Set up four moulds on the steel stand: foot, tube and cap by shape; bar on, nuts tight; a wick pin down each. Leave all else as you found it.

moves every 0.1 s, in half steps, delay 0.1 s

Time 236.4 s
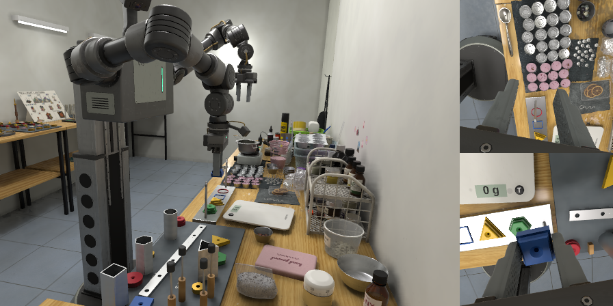C514 R492574488500600499485499401035e467477443 L516525611500600500587500451040e492442667

R502528615e555524597
R502534615500504500500
R503544610500504500500
R502554603501506499500
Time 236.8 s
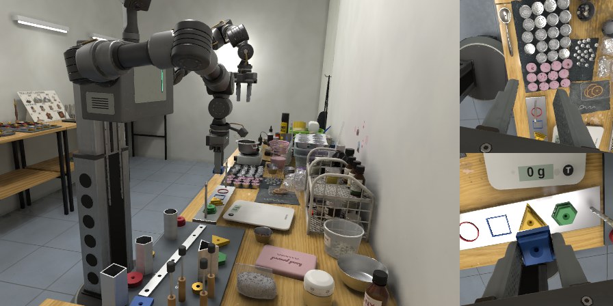C514 R492579509500600500482500402035e476481458 L516525611500600500587500451040e492442667

R502572581501504499500
R501594547
R500600520
R500584503
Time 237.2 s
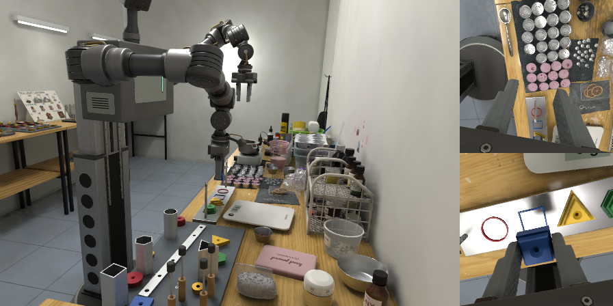C514 R493593526500600500480500402035e481494474 L516525611500600500587500451040e492442667

R500554497
R499526499
hold
hold
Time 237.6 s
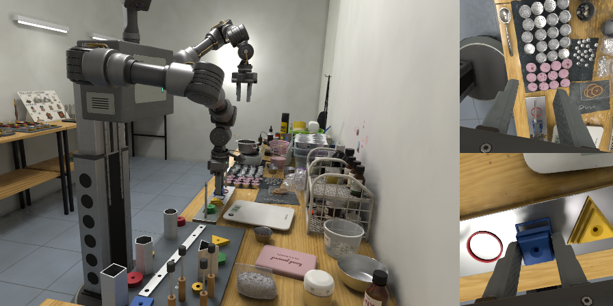C514 R493606526500600500480500402035e481504476 L516525611500600500587500451040e492442667

hold
R500498497
hold
R501502499
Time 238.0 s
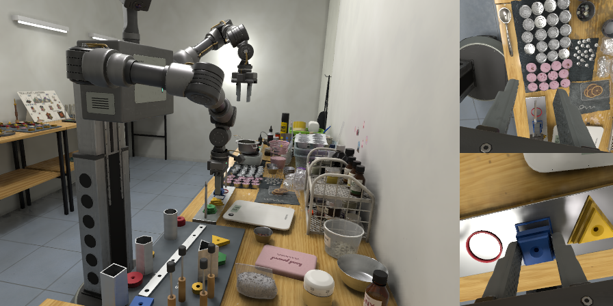C514 R493606526500600500480500402035e481504476 L516525611500600500587500451040e492442667

R503508500
R501514499
R501514499500502500500
R500512500
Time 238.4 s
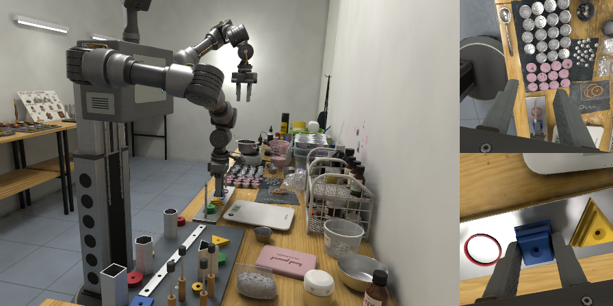C514 R493608526500600500479500402035e481506476 L516525611500600500587500451040e492442667

R500512500
R499510501
hold
hold
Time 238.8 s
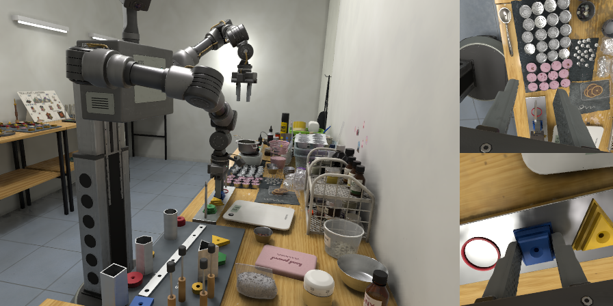C514 R493610526500600500479500402035e481507476 L516525611500600500587500451040e492442667

R501500499
hold
hold
hold
R499500499500500500518
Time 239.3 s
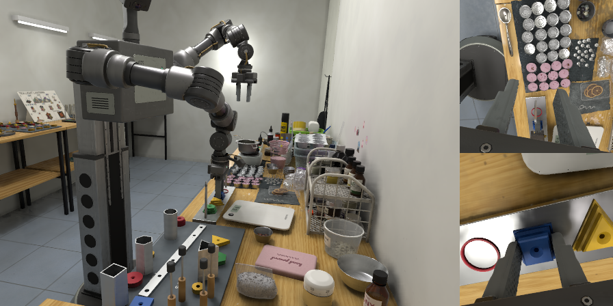C514 R493610526500600500479500402035e481507476 L516525611500600500587500451040e492442667

hold
hold
R500500500
R500488500e503484503
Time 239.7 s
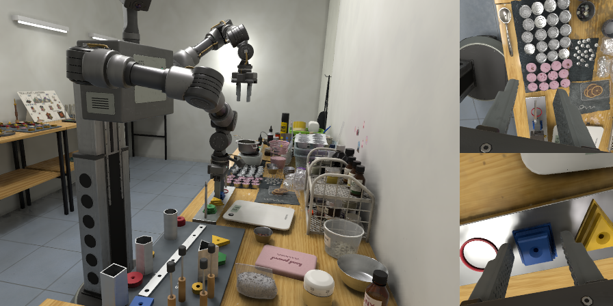C514 R493610526500600500479500402053e481507476 L516525611500600500587500451040e492442667

R500468500
R497438497499498499500
R494412492500494500500
R487406476500484500500
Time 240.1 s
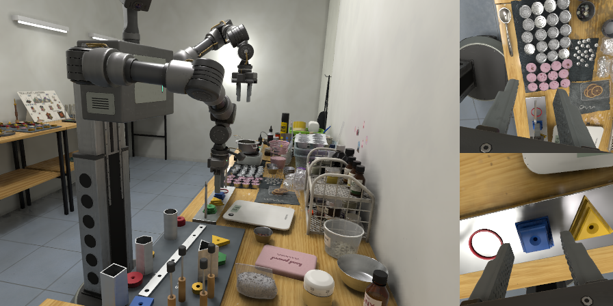C514 R492598525500600500481500402053e481498474 L516525611500600500587500451040e492442667

R477420458500472500500
R467440442499464501500
R466454438499462501500
R466462435500460500500
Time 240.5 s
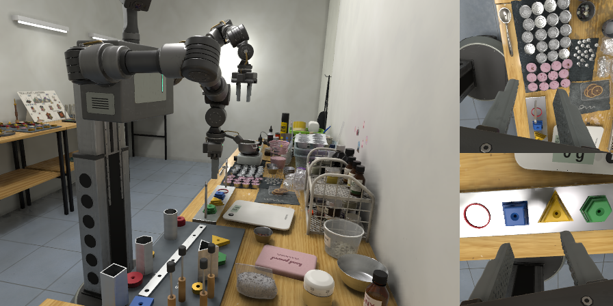C514 R487585515500600500503500400053e478486463 L516525611500600500587500451040e492442667

R466468438500460500500e472460438
R465472436499460501500e470464442
R466474438499460501500e467468442
R466478438499460501500e465474439
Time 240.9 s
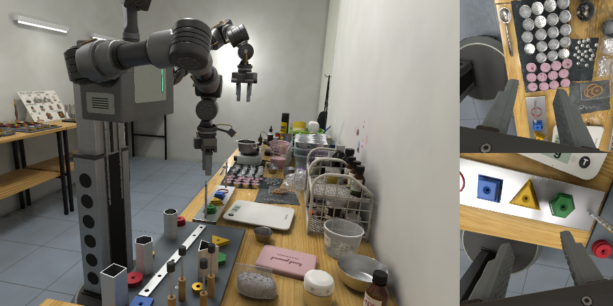C514 R480579502501600500531499405053e472479451 L516525611500600500587500451040e492442667

R466480438500460500500e460478441
R466482438500460500500e457480438
R465484436500460500500e455484441
R466488438499460501500
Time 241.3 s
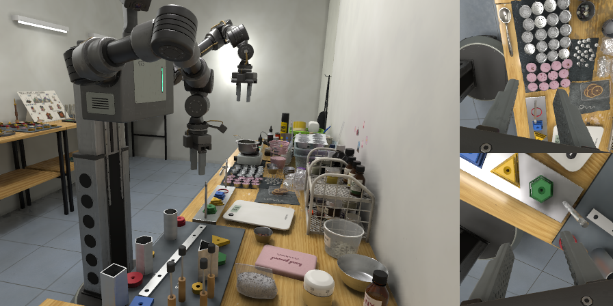C514 R473575490501600500556499417053e463474438 L516525611500600500587500451040e492442667

R466492438499460501500
R466496438499460501500
R465502436500460500500
R470526445500466500500
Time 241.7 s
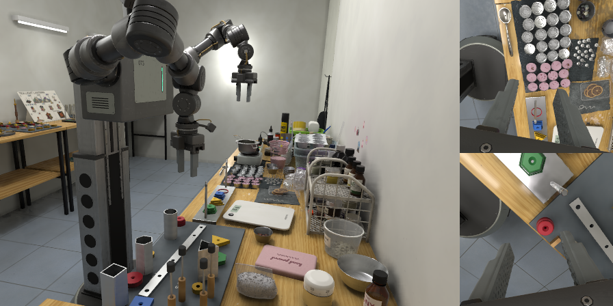C514 R467574479500600500575499434053e456474429 L516525611500600500587500451040e492442667

R477560458500474500500
R487590476500484500500e497574486
R496606490e510586499
R499600499e511582503
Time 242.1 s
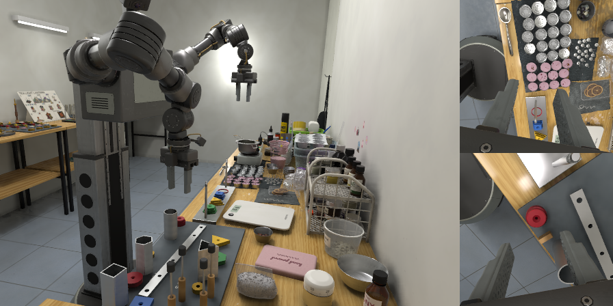C514 R463587471500600500585500447053e450483421 L516525611500600500587500451040e492442667

R500582500500500500500e507566504
R500552500e503544506
R500524500
hold
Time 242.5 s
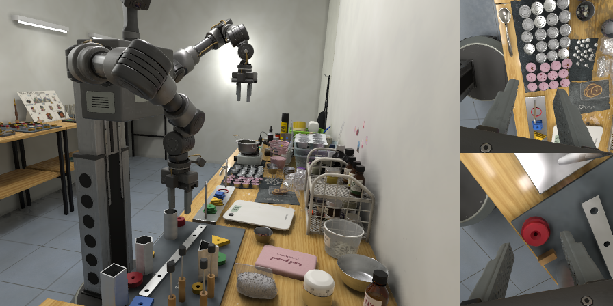C514 R463602471500600500585500447053e451497422 L516525611500600500587500451040e492441667

R500498500
hold
hold
R500500500500494500500
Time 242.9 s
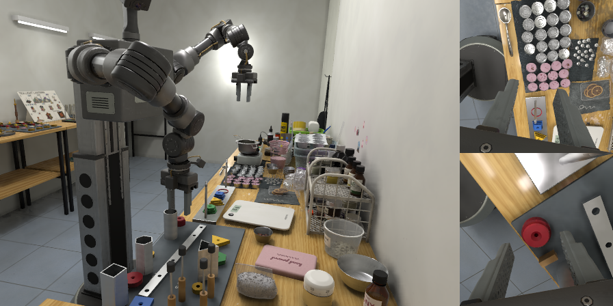C514 R463602471500600500585500447053e451498422 L516525611500600500587500451040e492442667

R500502500500488500500
R501504501499480501500
R500508500499476501500e500514500
R500522500500480500500e490536496
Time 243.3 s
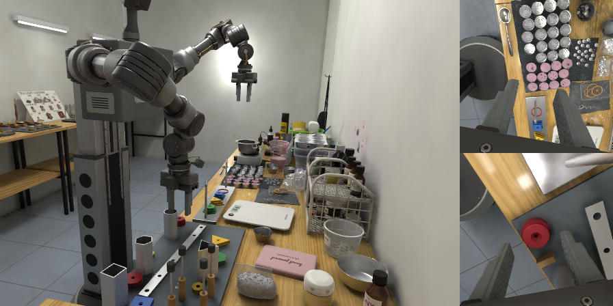C514 R463603471500600500590500456053e452498422 L516525611500600500587500451040e492442667

R500538500500490500500
R500540500500496500500
R500532500
hold
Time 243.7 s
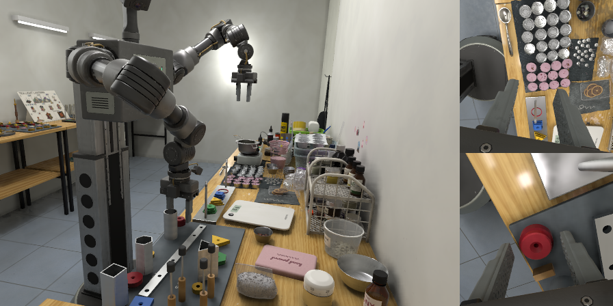C514 R463610471500600500593500462053e451506422 L516525611500600500587500451040e492442667

R499504501
hold
hold
hold
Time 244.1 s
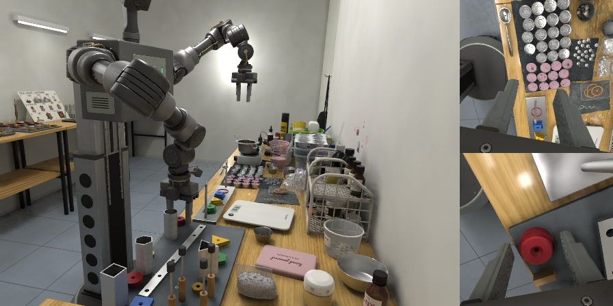C514 R463611471500600500593500462053e450507422 L516525611500600500587500451040e492442667

R500500500500500500460
R500500500500500500460
R500500500500500500460
hold
R500500500500500500461
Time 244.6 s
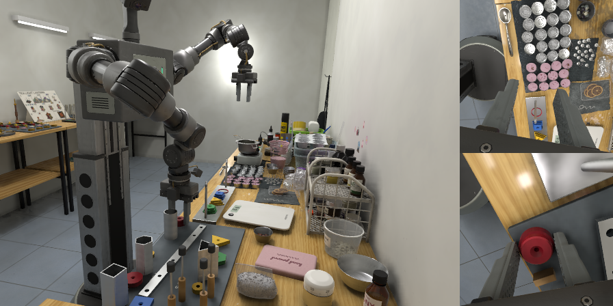C514 R463611471500600500593500462037e450507422 L516525611500600500587500451040e492442667

hold
R500486500
R500464500
R504438507
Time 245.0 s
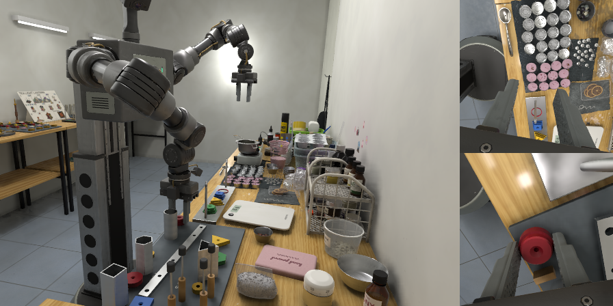C514 R463609471500600500593500462037e450506422 L516525611500600500587500451040e492442667

R510416521
R521418549
R537442579
R547470600e582476590 Le499500499
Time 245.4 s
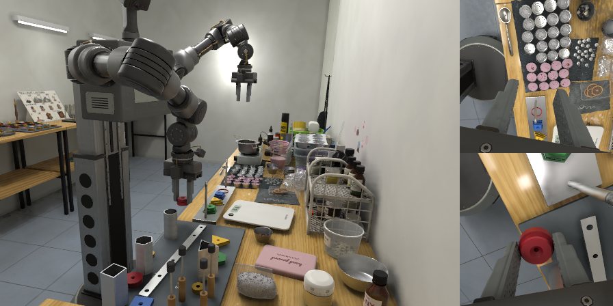C514 R466594478500600500593500462037e454495424 L516525611500600500587500451040e492442667

R551486607e581490603
R550496609e571498602
R550500609501500499500e561504603
R550506609
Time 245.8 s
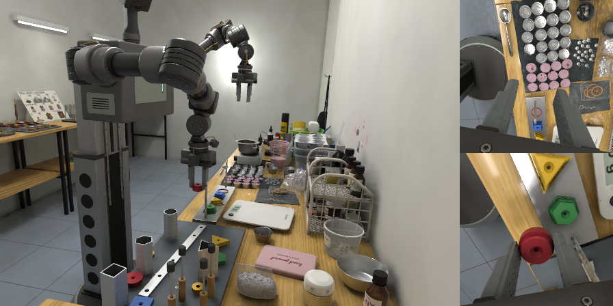C514 R478591502500600499593500462037e473493450 L516525611500600500587500451040e492442667

R550510609
R551514607
R550520606
R548528605
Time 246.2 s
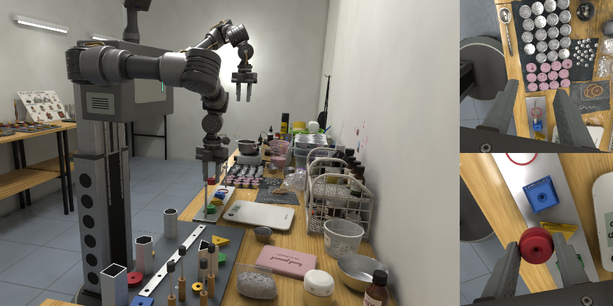C514 R487594521500600500593500462037e479495466 L516525611500600500587500451040e492442667

R547538603
R540544582
R526550554
R514540525
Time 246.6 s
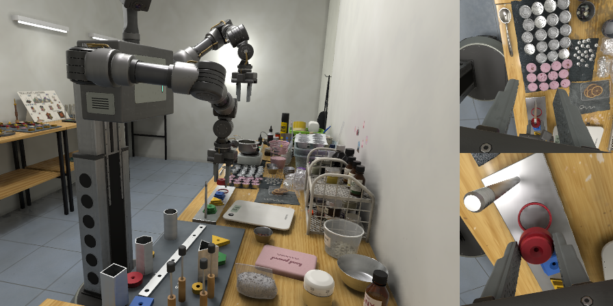C514 R496603541499600499593500462037e483504490 L516525611500600500587500451040e492442667

R504522507
hold
hold
hold
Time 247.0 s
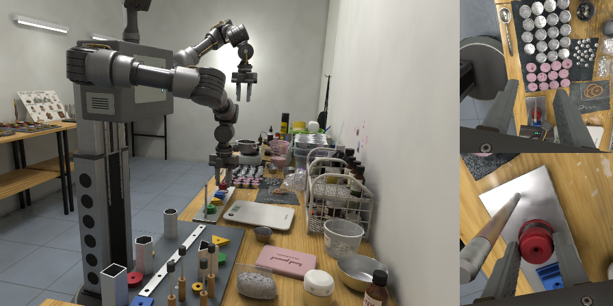C514 R496606542500600500593500462037e483507491 L516525611500600500587500451040e492442667

R501506499
R503512500
R500514500
R500512500
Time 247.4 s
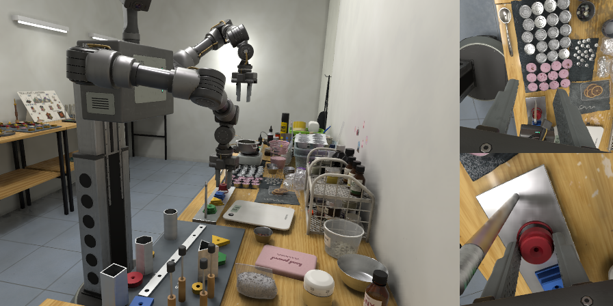C514 R496607542500600500593500462037e482508492 L516525611500600500587500451040e492442667

R500512500
R500512500
hold
hold
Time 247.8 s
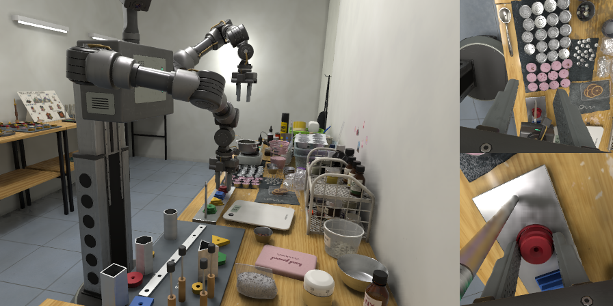C514 R496609542500600500593500462037e482509492 L516525611500600500587500451040e492442667

R500498500
hold
hold
hold
R500500500500500500515
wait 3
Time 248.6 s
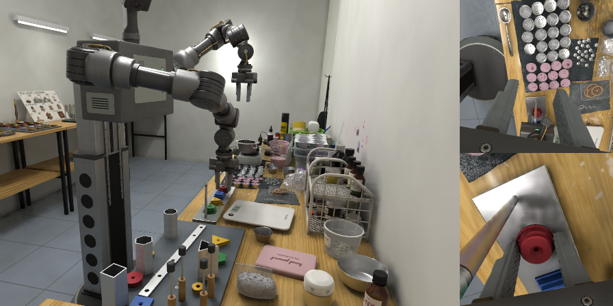C514 R496609542500600500593500462052e482509492 L516525611500600500587500451040e492442667

hold
hold
R499488499
R499468499
R500440500
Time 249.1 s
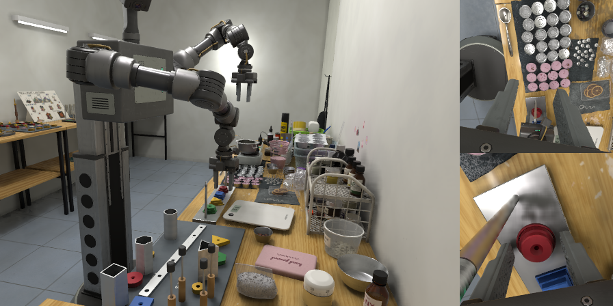C514 R496608542500600500593500462052e482509492 L516525611500600500587500451040e492442667

R500410500
R494398489
R486400469e500420458
R476420442e493428439
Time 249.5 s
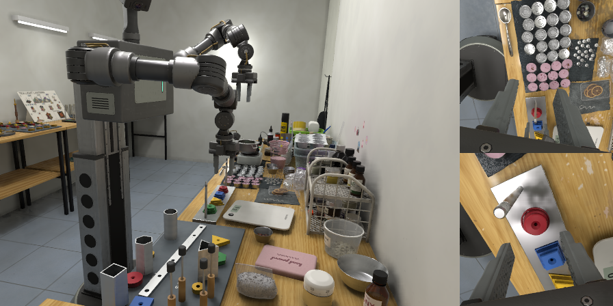C514 R496590541500600500593500462052e483497488 L516525611500600500587500451040e492442667

R467442417e486428421
R460466401e479446408
R457474393e472458398
R456480391
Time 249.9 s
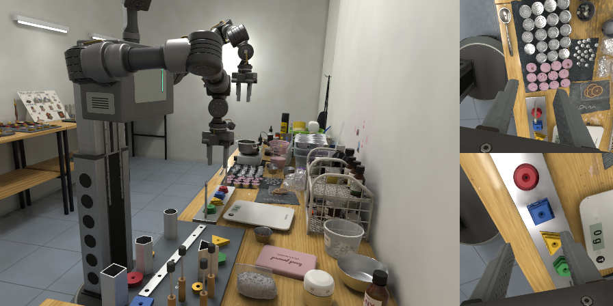C514 R488579521501600500593499462052e479482468 L516525611500600500587500451040e492442667

R457482393
R457488393
R456490391
R456492391
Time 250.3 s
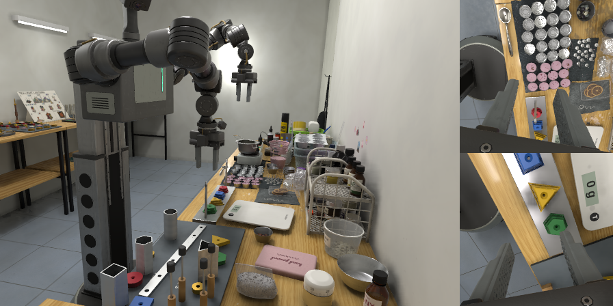C514 R481576502501600500593500462052e473479452 L516525611500600500587500451040e492442667

R456494391e429490401
R456498391e422492405
R457502393e415498407
R456506394e409506412
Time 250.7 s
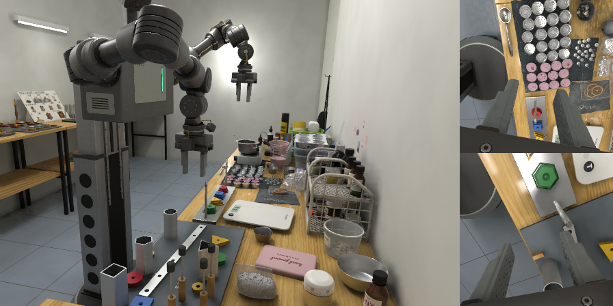C514 R472575480500600500593500462052e459478431 L516525611500600500587500451040e492442667

R457508393e401514415
R459518394e398528424
R460530398
R467544422
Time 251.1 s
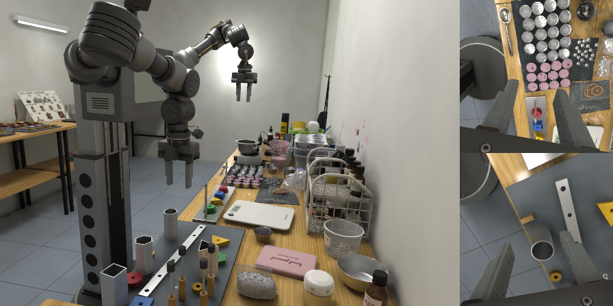C514 R464578459500600500593500462052e439481414 L516525611500600500587500451040e492442667

R482552456
R494544486
hold
R501504501
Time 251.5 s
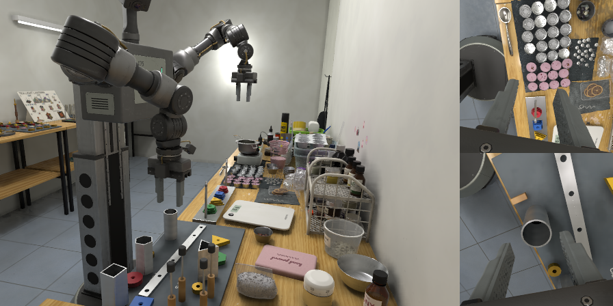C514 R460587450500600500593500462052e429488407 L516525611500600500587500451040e491442667

hold
hold
R500514500
R501530501
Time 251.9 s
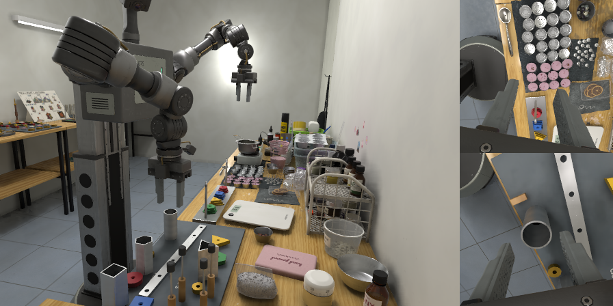C514 R460587450500600500593500462052e429489407 L516525611500600500587500451040e492442667

R500544503
R500546500
R500540500
R500528500
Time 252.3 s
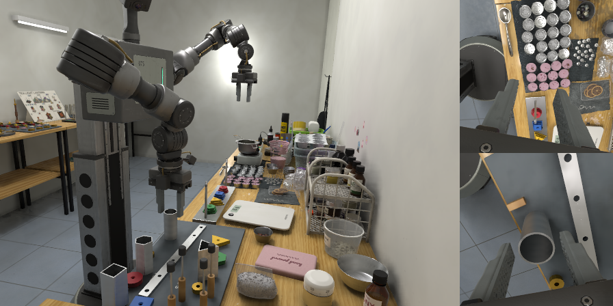C514 R460597451500600500593500462052e431495408 L516525611500600500587500451040e492442667

R499514501
hold
R501500501
hold
hold
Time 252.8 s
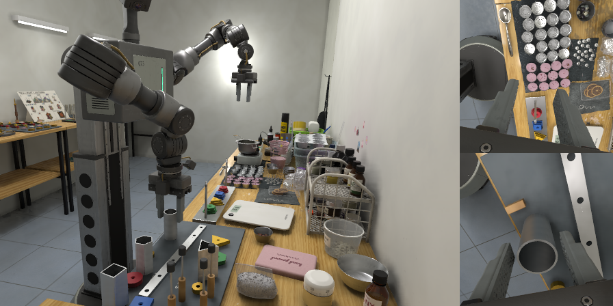C514 R460598451500600500593500462052e431497408 L516525611500600500587500451040e492442667

R500500500500502500460
R500500500500500500460
R500500500500500500460
R500500500500500500462
hold
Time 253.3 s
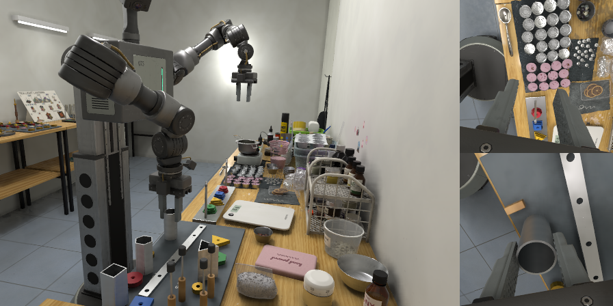C514 R460598451500600500592500462037e431497408 L516525611500600500587500451040e492442667

hold
R500486500
R500464500e499470499
R500434503
R501408510
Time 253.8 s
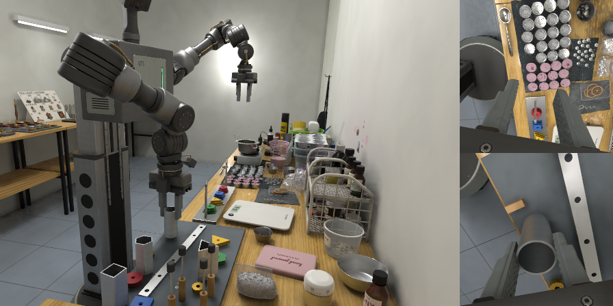C514 R460595451500600500592500462037e431495408 L516525611500600500587500451040e492442667

R511406534
R526430568
R538458595e595462561
R545476607e608472579
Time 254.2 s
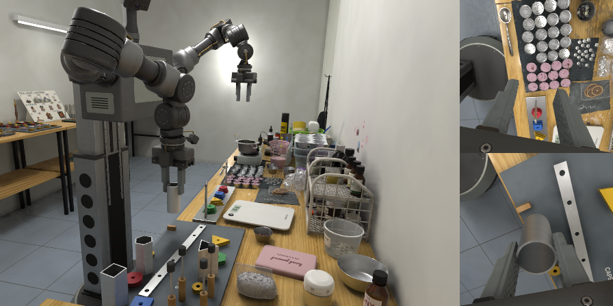C514 R463579457501600500592500462037e435483411 L515525611500600500587500451040e492442667

R547484612e603482583
R544490612e596492590
R543494610e588496593
R543498610e581500597
